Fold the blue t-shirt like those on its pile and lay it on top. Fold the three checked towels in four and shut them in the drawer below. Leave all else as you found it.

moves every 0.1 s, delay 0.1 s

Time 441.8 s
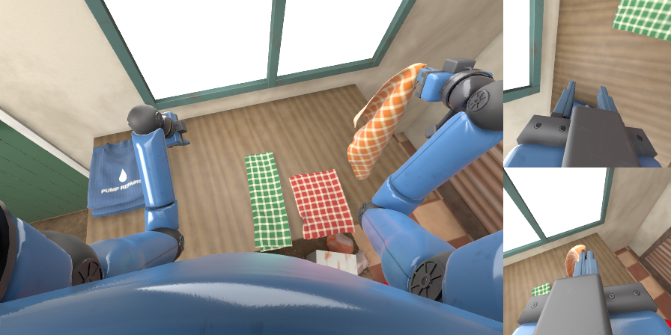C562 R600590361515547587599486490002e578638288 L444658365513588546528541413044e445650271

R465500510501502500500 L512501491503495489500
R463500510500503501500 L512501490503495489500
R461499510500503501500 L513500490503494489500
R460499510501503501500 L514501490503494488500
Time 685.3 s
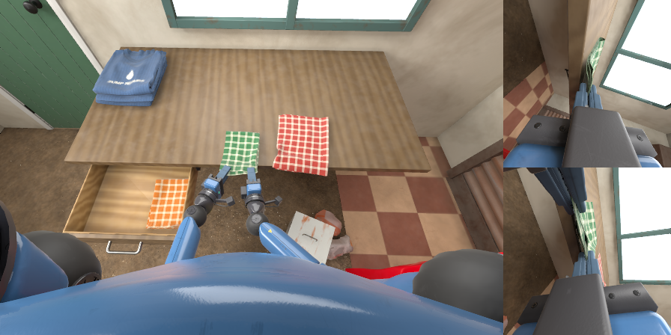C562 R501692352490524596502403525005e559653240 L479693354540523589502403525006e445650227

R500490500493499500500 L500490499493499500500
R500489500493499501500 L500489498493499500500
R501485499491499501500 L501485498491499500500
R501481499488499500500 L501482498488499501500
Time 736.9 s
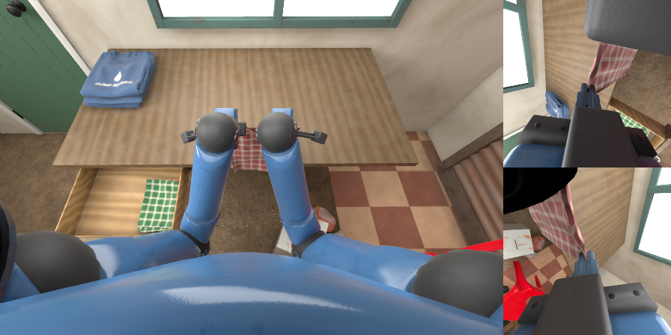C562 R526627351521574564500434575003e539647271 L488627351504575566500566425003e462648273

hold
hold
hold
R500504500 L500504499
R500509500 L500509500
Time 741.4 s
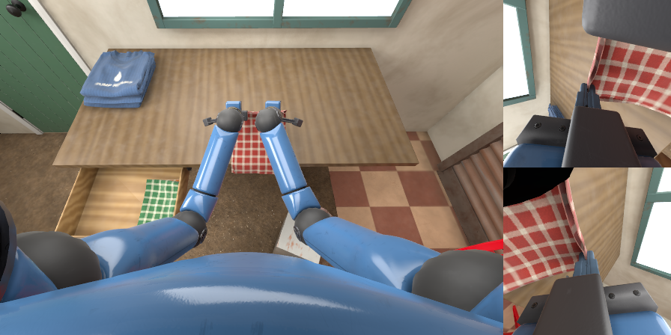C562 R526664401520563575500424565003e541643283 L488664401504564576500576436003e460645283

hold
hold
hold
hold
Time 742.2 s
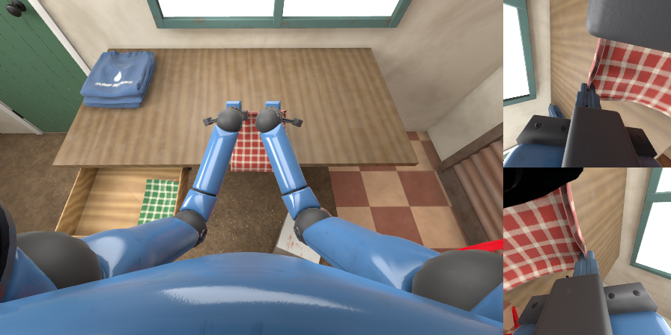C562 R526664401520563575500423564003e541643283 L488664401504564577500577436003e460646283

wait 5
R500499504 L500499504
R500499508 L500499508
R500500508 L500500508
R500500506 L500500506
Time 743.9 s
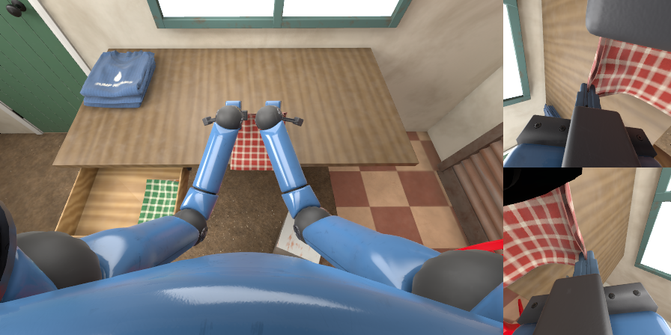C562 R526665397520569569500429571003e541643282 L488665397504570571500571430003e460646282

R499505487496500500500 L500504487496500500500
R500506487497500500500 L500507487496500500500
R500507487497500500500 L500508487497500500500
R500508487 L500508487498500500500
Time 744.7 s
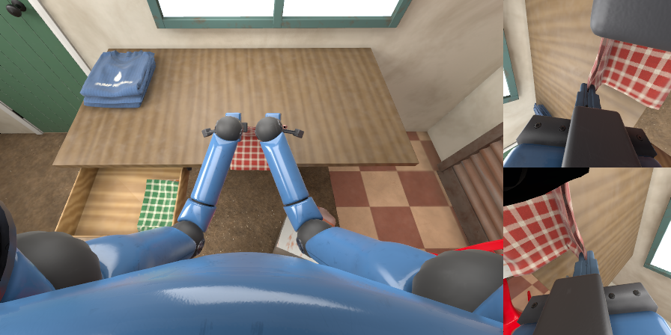C562 R526671385520573565500433575003e543647274 L488671386504574567500567426003e458649274

R500511488501500500500 L500510489501500500500
R500511489 L500510488501500500500
R500510489502500500500 L500511488501500500500
R500510489 L500511489501500500500
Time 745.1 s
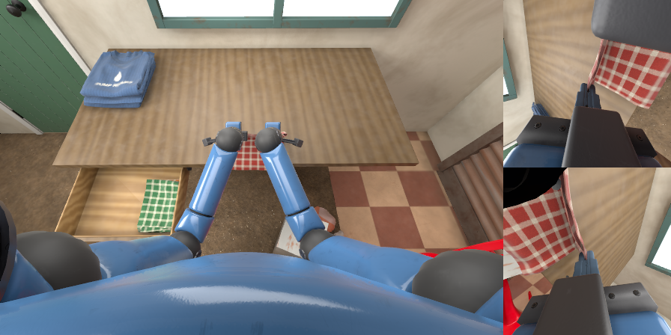C562 R526676381521572566500432573003e545649268 L488675380504573568500568427003e456650268

R500510489501500500500 L500511489501500500500
R500510489501500500500 L500510489502500500500
R500510489502500500500 L500509489
R500509489 L500508490502500500500
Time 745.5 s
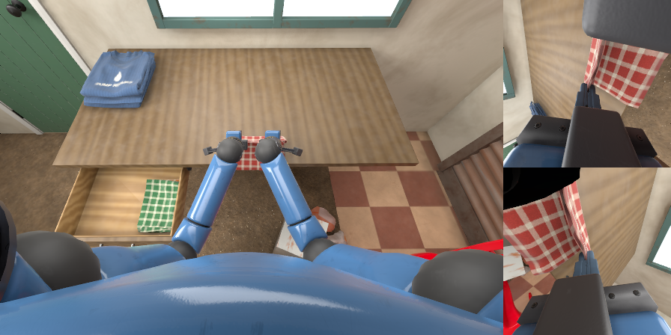C562 R526680376521570568500430572003e547650263 L488680376504572570500570428003e454652262

R500508490502500500500 L500508490502500500500
R500508490 L500508490502500500500
R500507491502500500500 L500508491
R500507491 L500507491501500500500
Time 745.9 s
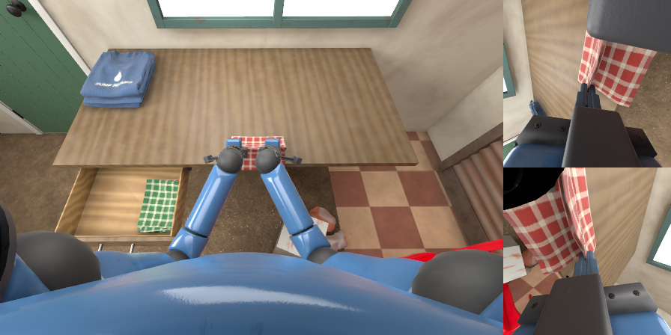C562 R526684371521568570500429570003e549651258 L488684371504570572500572430003e452652257

R500507492501500500500 L500507491502500500500
R500507492502500500500 L500506492
R500506493 L500506493501500500500
R500505493501500500500 L500505494501500500500
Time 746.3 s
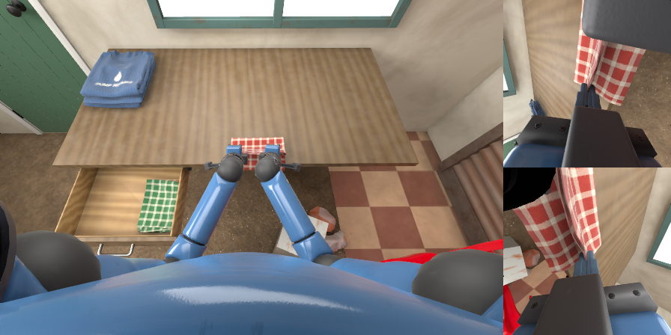C562 R526687368521567572500427568003e550652254 L488687368504568573500573432003e450653253

R500505494501500500500 L500505494501500500500
R500504495 L500505495501500500500
R500502497 L500503497
hold
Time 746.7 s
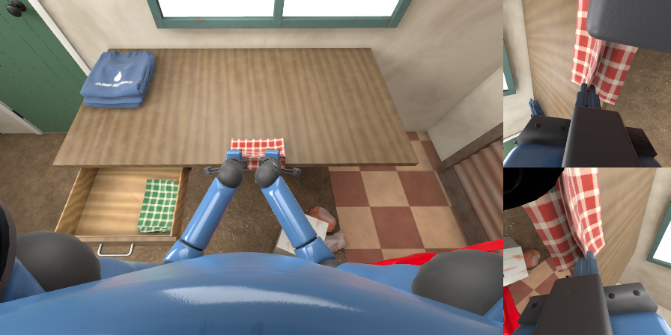C562 R526689365521566572500426567003e551652252 L488689366504567574500574433003e449653251

hold
R500502497502500500500 L500501497502500500500
R500505495504500500500 L500504495503500500500
R500506492505500500500 L500506492505500500500
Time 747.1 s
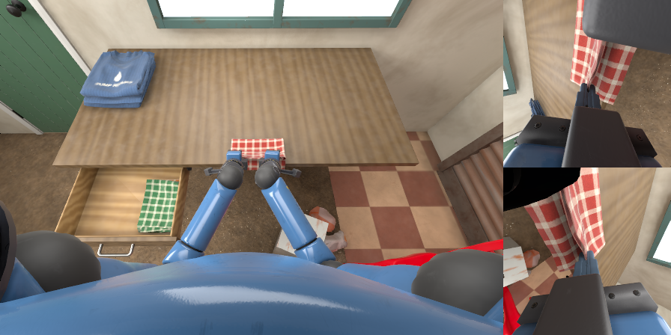C562 R526690364521564574500425566003e552652250 L488690364504566575500575434003e448653249

R500506491505500500500 L500506491506500500500
R500507491505500500500 L500507491506500500500
R500507492506500500500 L500507491505500500500
R500507492505500500500 L500506492504500500500
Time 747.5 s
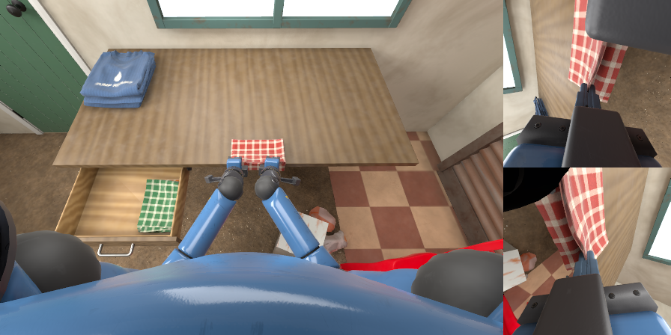C562 R526693361521558578500420560003e555653246 L488693361504559580500580441003e445653244

R500505494504499500500 L500505494504500500500
R500502497 L501503497
hold
hold
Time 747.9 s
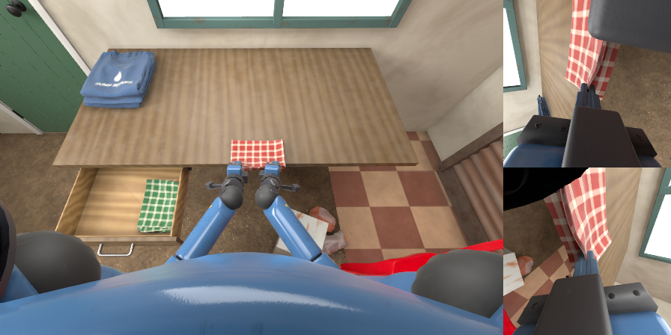C562 R526695359520555581500417556003e556653244 L488694359504556583500583444003e444652243

hold
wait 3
R500499500500500500510 L500499500500500500510
R500499500500500500506 L499499500500500500506
hold
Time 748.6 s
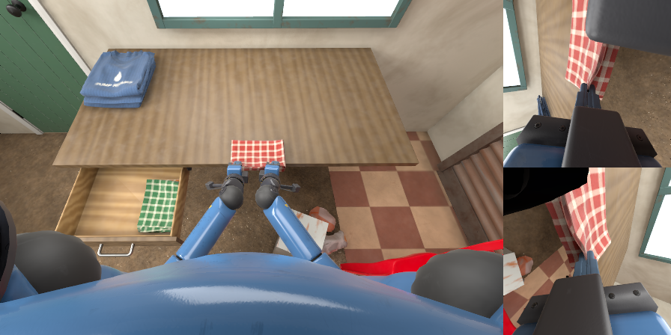C562 R526695359520555581500417556004e556653244 L488694359504556583500583444003e444652243

hold
hold
hold
hold
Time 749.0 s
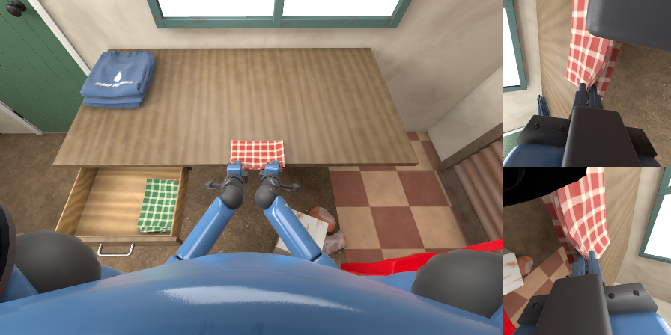C562 R526694359520555581500417556008e556653244 L488694359504556583500583444008e444652243

hold
R500500500500501500506 L500500500500500500506
hold
L500499500
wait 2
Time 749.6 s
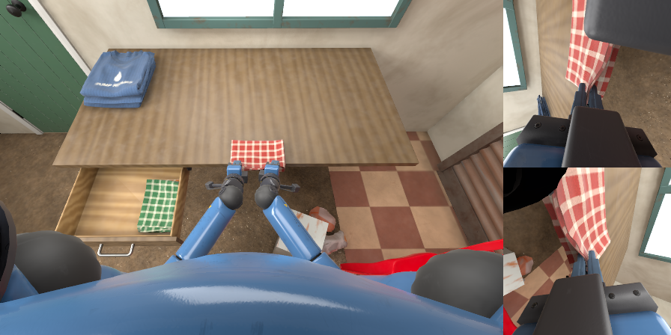C562 R526695359521555581500417556011e556653244 L488694359504556583500583444014e444652243

hold
R500499499500500500507 L500500500500500500507
hold
R500500500
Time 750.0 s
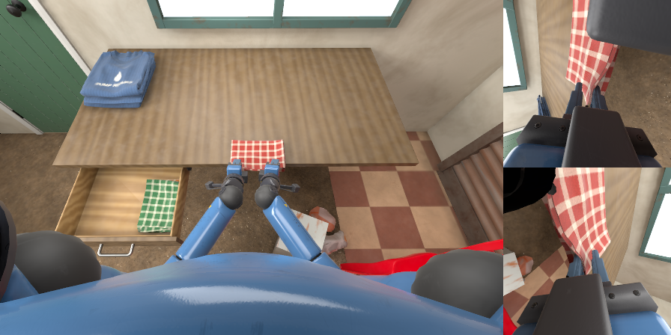C562 R526694359521555581500417556021e556653244 L488694359504556583500583444021e444652243

hold
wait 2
R500499500500500500503 L500499499500500500503
R500499499
R499497497500500500505 L500498497500500500505
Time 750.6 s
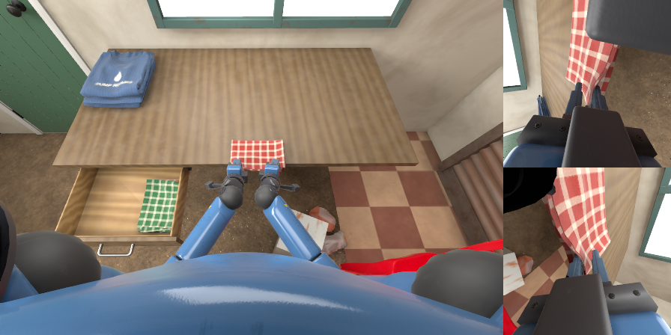C562 R526694359521555581500417556021e556653244 L488694359504556583500583444024e444652242

R498495494 L500495495
R498494492500500500507 L500493492
R497493491 L500492490
R497492490 L500492490500500500504
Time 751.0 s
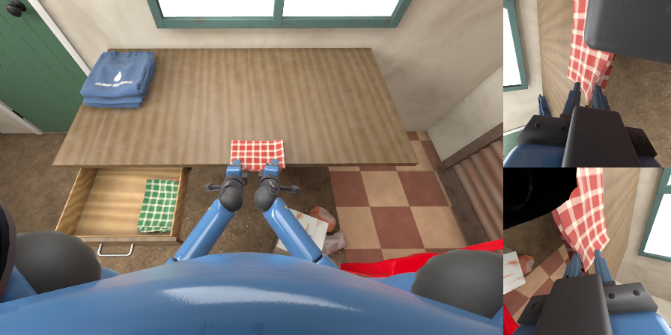C562 R525692355521555581500417556028e557653242 L488691356504556583500583444026e442652240

R498493490 L499494490
R499495492502499500506 L499495492502500500504
R499497495505498501500 L500497495505499500500
R499500496507497501504 L500499496507499500504
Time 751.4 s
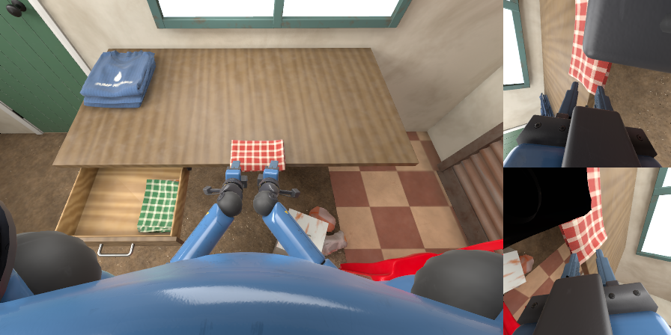C562 R524690352520552583500415553034e559653239 L487689352503553585500585447034e440652237

R500501496509496501500 L500500496509500500500
R501502496510496502505 L500502496510500500505
R501503496510496502500 L500504496510499500500
R501505497510496501504 L500505497510499500504
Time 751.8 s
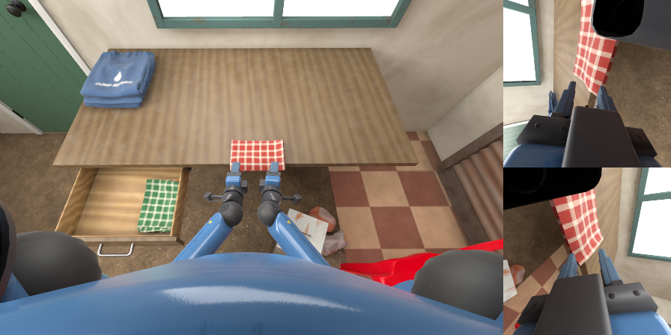C562 R524690350514540591499409541043e563652234 L487690350502541591500591459043e437651236

R501506497510496501500 L501506497510500501500
R502508497509496502504 L500507497510500501505
R503509497509496502500 L500509498510499500500
R504510497510497501505 L500510498510499500504
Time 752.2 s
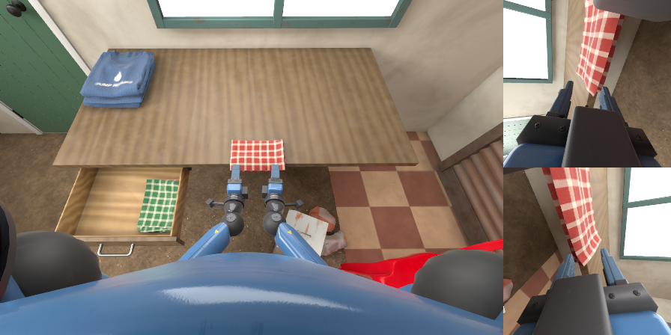C562 R525694349507527596499404527051e565651231 L487694349501526596500596474052e436651236

R504512498510497501500 L501511498510499500500
R504513498510496501504 L501514498510499500504
R505514499510496502500 L501515499510500500500
R504512499508497502500 L501511499507500500500
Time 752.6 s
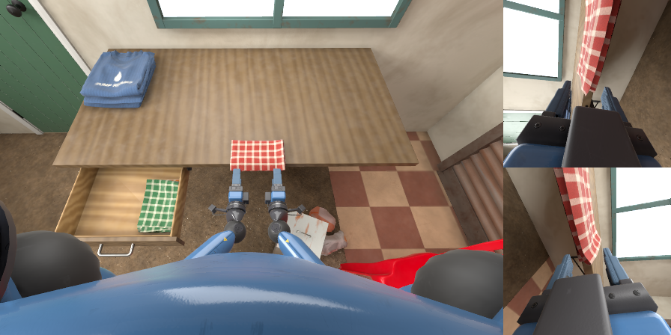C562 R527700348502512599500401512060e563652232 L488700348501511599500599489060e440652241

R501505499 L501505500503500500500
R500500499501499500500 L500501500
hold
hold
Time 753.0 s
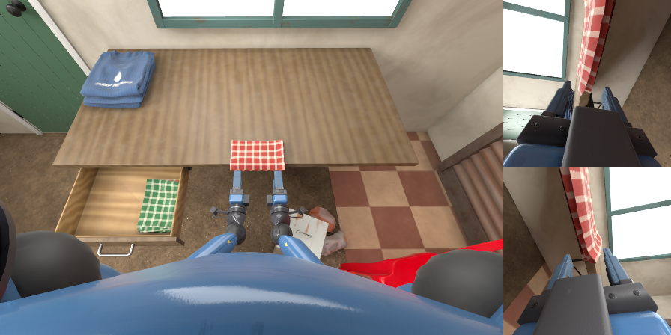C562 R527701348500509600500400509060e562652233 L488701348501509600500600491060e441652242

hold
R500500505 L500500505
R500500511 L500500510500500500503
R500500514 L500500514
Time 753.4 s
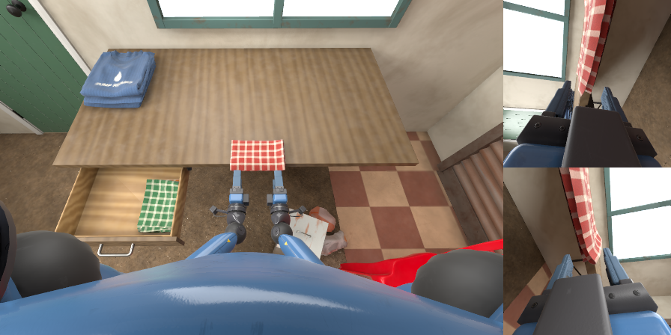C562 R527701350500508600500400508060e561652234 L488701350501509600500600491060e442652243

R500501515500500500503 L500501515
R500501515 L501500514
R500499514 L500500514
R501499512 L500500512
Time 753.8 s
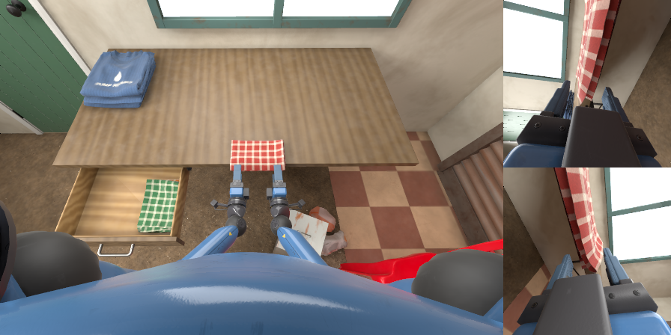C562 R528701357500508600500400508063e558653239 L488701357501509600500600491063e445653246

R500500511 L500500510
R500500508 L500499508
R500500506 L500499506
R500500503 L500500503
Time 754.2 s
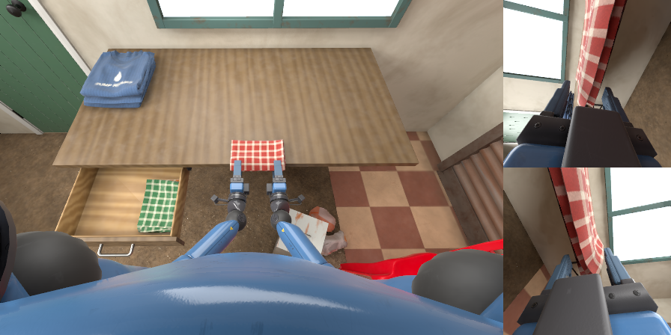C562 R528701360500508600500400508063e557653242 L488701361501509600500600491063e447653248

hold
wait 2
R500499500500500500497 L500498500500500500495
R500498500500500500494 L500497500500500500491
R500498500 L500496500
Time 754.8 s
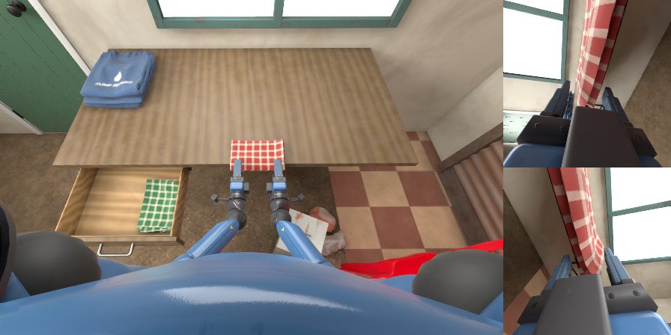C562 R528701361500508600500400508063e557653242 L488701361501509600500600491063e447653248

R500498500500500500495 L500496500500500500487
R500497500 L500497500
R500497500500500500497 L500497500500500500496
R500497500 L500497500
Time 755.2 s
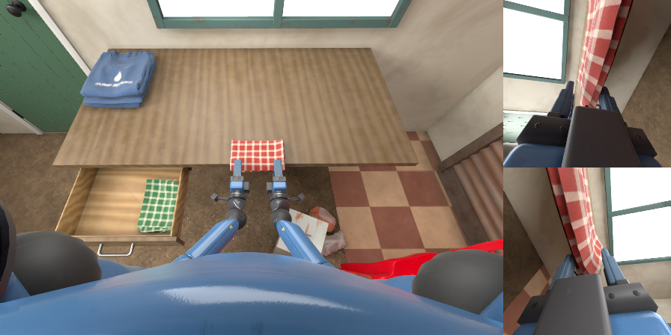C562 R528700361500509600500400509049e557653241 L488699361501509600500600491045e447653248

R500497499500500500495 L500498500500500500496
R500497499 L500498499
R500497498500500500496 L500498498500500500496
R500498498 L500498498
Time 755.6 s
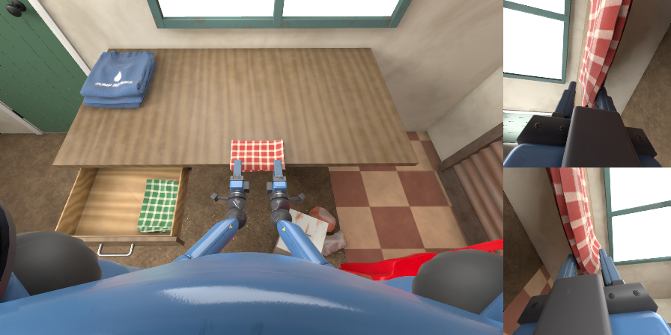C562 R528699360500509600500400509040e557653240 L488698361501509600500600491037e446653247

R500498498500500500494 L500498498500500500495
R500498498
R500498498500500500494 L500499499500500500494
L500499499
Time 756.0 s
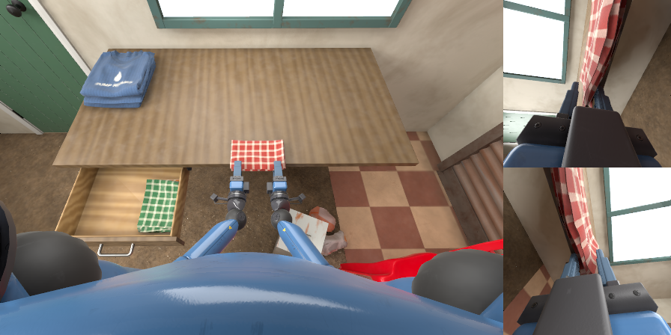C562 R528698360500509600500400509029e558653239 L488698360501509600500600491027e446653246

R500499499 L500499499
hold
R500499500
R500499500500500500493 L500500500500500500494
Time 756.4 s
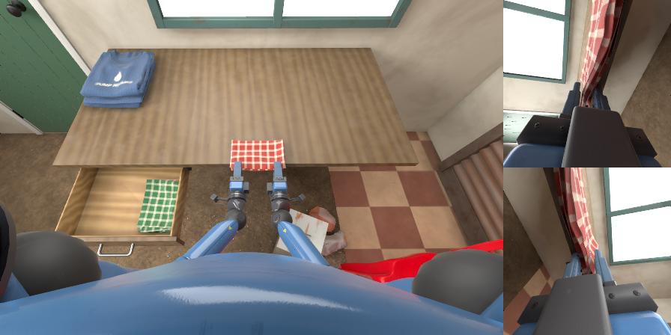C562 R528698359500509600500400509029e558653239 L488698360501509600500600491026e446653246

hold
R500500500
R500500500500500500490 L500500500500500500493
R500500500500500500490
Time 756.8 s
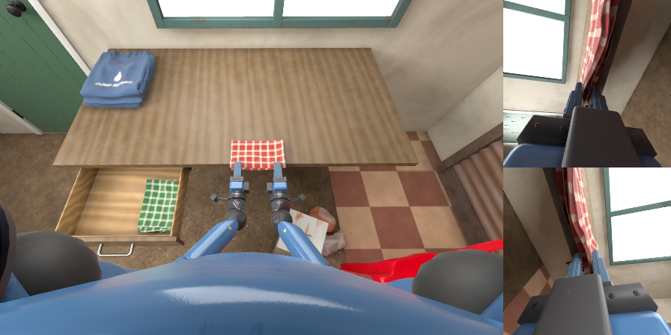C562 R528698359500509600500400509015e558653239 L488698360501509600500600491016e446653246

R500500501500500500493 L500500500500500500492
R500501501 L500501500
R500501500500500500493 L500501500500500500493
R500502500 L500501501500500500493
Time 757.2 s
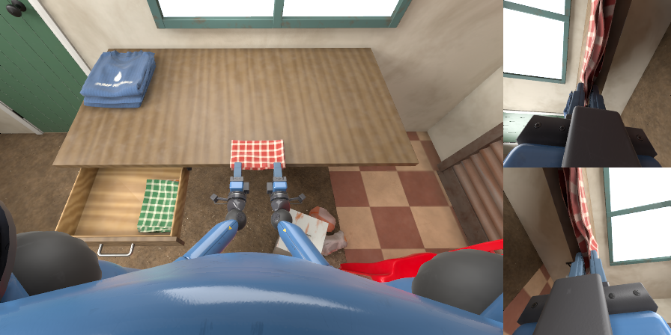C562 R528698360500509600500400509013e558653239 L488698360501509600500600491014e446653246

R500502500500500500493 L500501501500500500493
R500501500500500500493 L500501500
R500500500500500500493
hold
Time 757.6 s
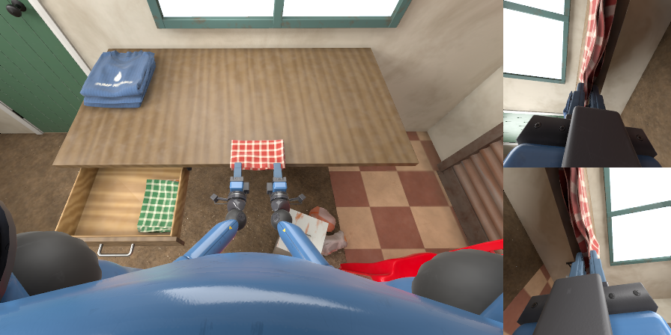C562 R528699360500509600500400509013e558653239 L488699360501509600500600491014e446653247

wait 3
R500498498498500500500 L500497499498500500500
R500495497496500500500 L500495497496500500500
R500493496494501500500 L500493496495499500500
R500491496493501500500 L499491495494499500500
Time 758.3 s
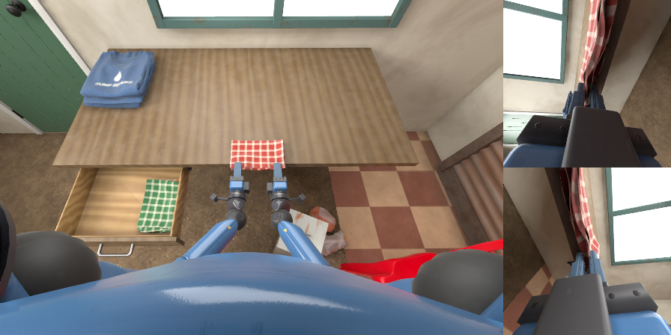C562 R528698359500513599500401513013e559652237 L488697359500513599500599487014e444653244

R500490496492500500500 L499490495492500500500
R500489496492500500500 L500490495492501500500
R500488495492500500500 L501489495492500500500
R500488496491500500500 L500488496491500500500
